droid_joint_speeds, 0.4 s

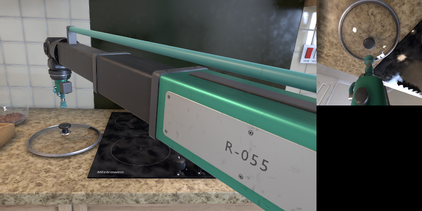R joints 9 92 181 230 0 -92 -9, 928 -147 126, 0 0 -100, 0 -100 0, 40. Torso joints 702. Camera 184 213 404, 62 -71 -32, -74 -67 4

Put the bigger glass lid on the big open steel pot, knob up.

[0.00, -0.05, 0.008, 0.008, 0.00, 0.05, 0.00, 0.00, 0.000]
